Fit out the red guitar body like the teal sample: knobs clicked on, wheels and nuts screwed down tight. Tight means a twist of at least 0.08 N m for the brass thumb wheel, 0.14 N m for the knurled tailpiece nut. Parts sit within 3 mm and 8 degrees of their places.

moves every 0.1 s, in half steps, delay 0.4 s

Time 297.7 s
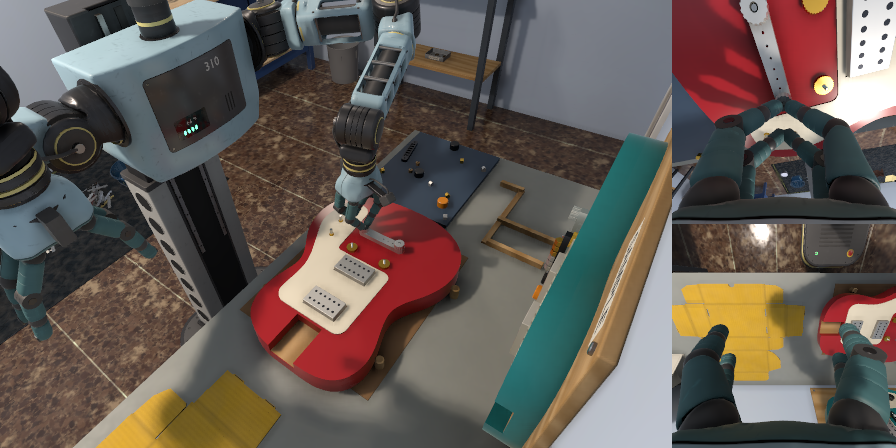C546 R423592322500600500560500580112t519434631i519566631m481566631r481434631e352562334 L500653404497600507409500458002t518508631i519491631m481495631r481505631e523580472

L518508492502652499500
L516508487502652499500
L511508485502652499500
L508508484502648499500
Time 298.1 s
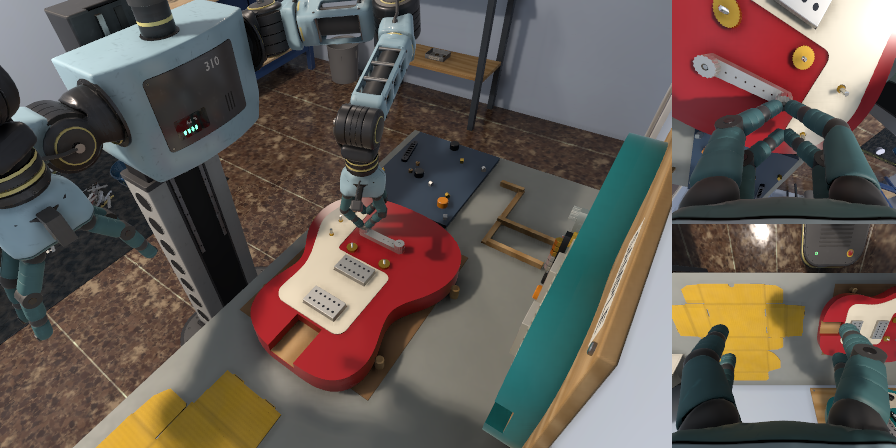C546 R423592322500600500560500580112t519434631i519566631m481566631r481434631e352562334 L504653405503600507407501537002t518508631i519491631m481495631r481505631e523580472

L504508483502630499500
L501508487501604497500e500500494
L497508493501568497500e500500494
Le499496498
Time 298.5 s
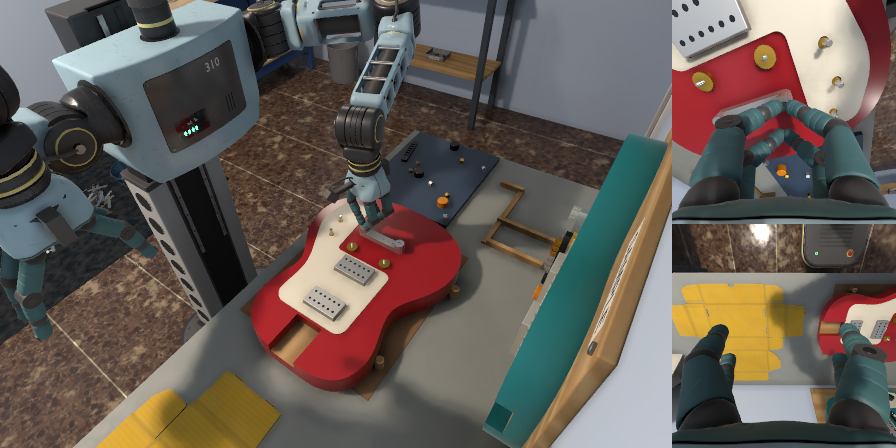C546 R424592322500600500560500580112t519434631i519566631m481566631r481434631e352562334 L507653402508600503464500593002t519508631i519491631m481495631r481505631e523580472

L498508501500516500500
hold
hold
hold
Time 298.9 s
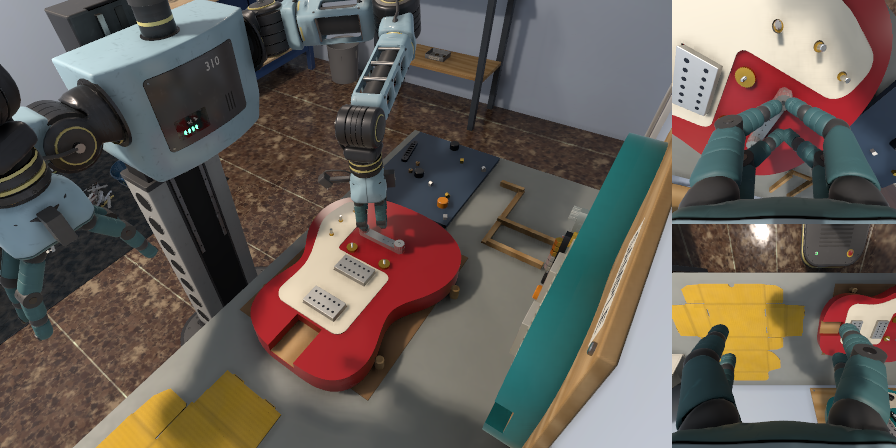C546 R424592322500600500560500580112t519434631i519566631m481566631r481434631e352562334 L507653400509600499516500599002t521509631i519490631m481495631r481505631e523580472

Lt498477486i500533477m500531476r500468476
Lt498491494i500517490m500514490r500486490
Lt498507499i500496498m500491499r500508499
Lt498513500i500487500m500483500r500517500
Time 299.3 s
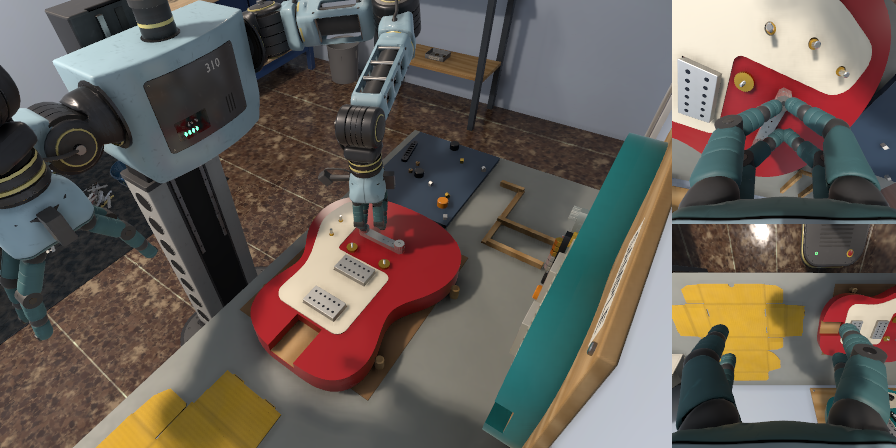C546 R423592322500600500560500580112t519434631i519566631m481566631r481434631e353562334 L507653400508600498519500598002t521509631i519490631m481495631r481505631e523580472

Lt499515501i500485501m500484501
Lt498514502i500484502
Lt499504501i500493501
Lt499499500i500499500
L499494503i500502500
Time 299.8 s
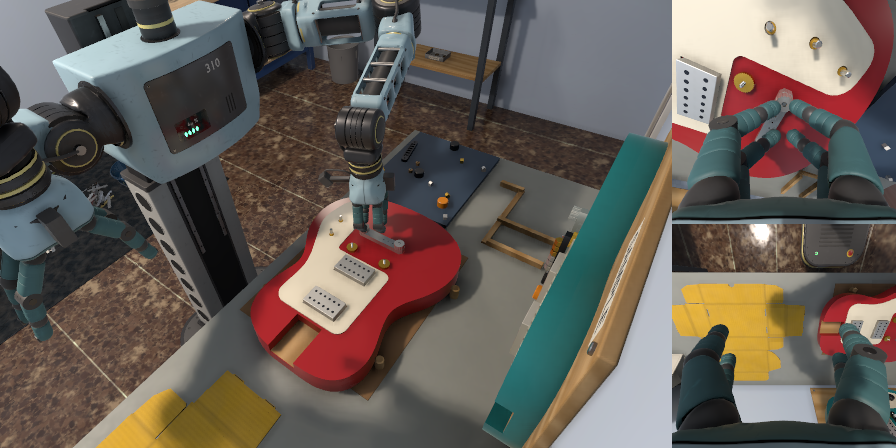C546 R424592322500600500560500580112t519434631i519566631m481566631r481434631e352562334 L507654400508600498520500598021t520519630i519482630m481483630r481517631e523580472

L499486503
L502474510500496500500
L507462523500490500500
L520458554500476500500
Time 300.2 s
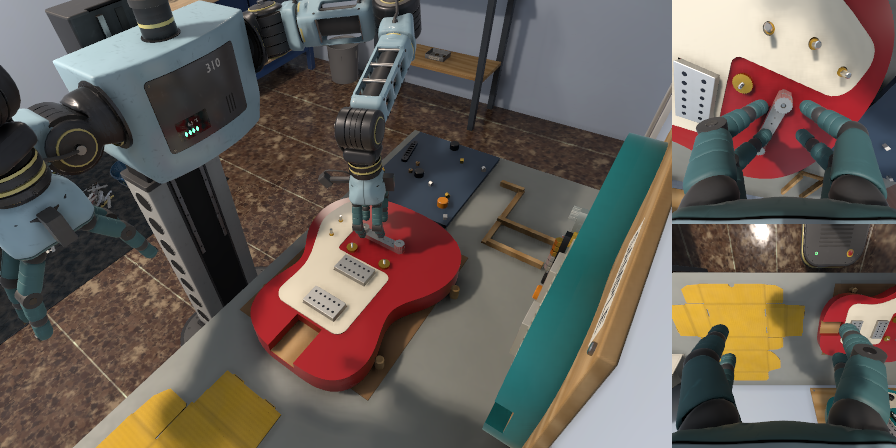C546 R424592322500600500560500580112t519434631i519566631m481566631r481434631e352562334 L507654400509600498520500598031t518523631i519476631m481478631r481522631e523580472

L535462594499458503500
L548476632500442504500
L557486658500430506500
L561498672500424506500e470514673
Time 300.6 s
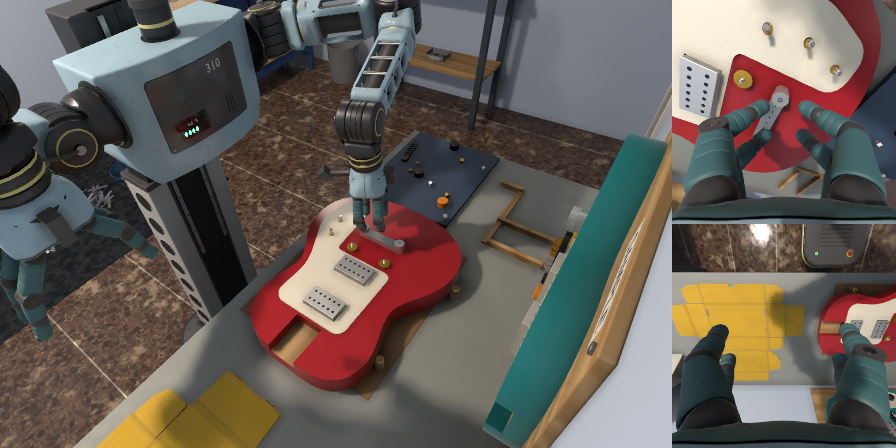C546 R424592322500600500560500580112t519434631i519566631m481566631r481434631e352562334 L508649402509600499516500599029t518523631i519478631m481478631r481522631e523578476

L560504676500420506500
L558510677500418504500
L556518676500418504500
L555524674500418504500
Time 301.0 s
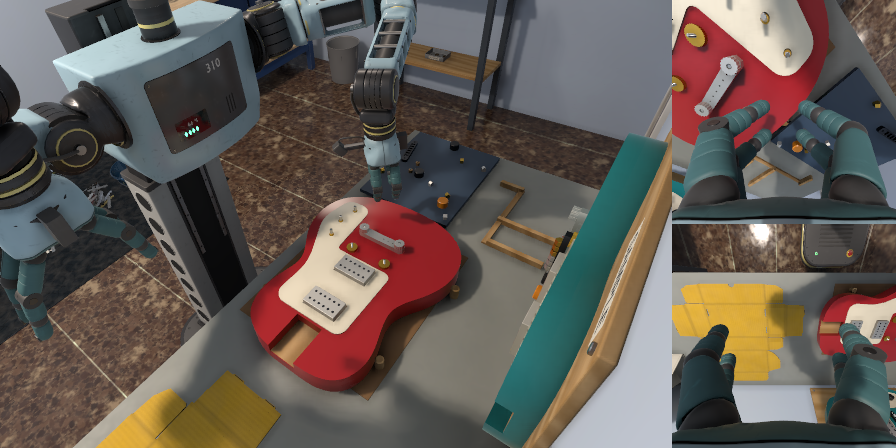C546 R424592322500600500560500580112t519434631i519566631m481566631r481434631e352562334 L515646421507600500487501599029t518523631i519478631m481478631r481522631e523578492

L552532673500420504500
L550538663500424504500
L544546647499432503500
L533550616501446502500
